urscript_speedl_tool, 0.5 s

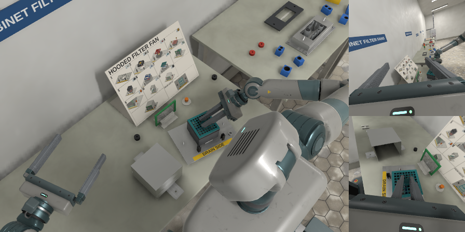R 116 1172 699, -70 70 -16, -23 -1 97, 20. L -265 794 387, 38 7 92, 92 10 -39, 128. Camera 1273, -1 85 53, 100 1 0

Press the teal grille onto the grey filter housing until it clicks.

speedl(in_tool([0.020, 0.002, -0.017, 0.00, 0.03, -0.01]), a=5) # right
rq_move(235) # right
speedl(in_tool([-0.001, -0.001, -0.001, 0.00, 0.00, 0.00]), a=5) # left
rq_move(0) # left
